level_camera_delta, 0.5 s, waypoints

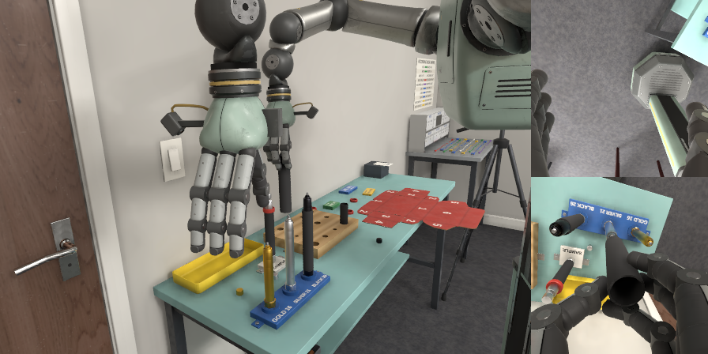R 31 185 835, 0 99 -12, -35 -11 -93, 20, tips 0 -16 143, 23 16 147, 0 22 147, -23 -11 137. L -35 157 408, 0 100 0, 32 0 95, 126, tips 0 76 145, 23 -74 147, 0 -74 147, -23 -74 147. Base. Camera 524, -1 26 97, 100 4 0

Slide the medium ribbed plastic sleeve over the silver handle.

R507508498500500500485t500529484i500472486m500471487r500499500 L500500500 B500500500
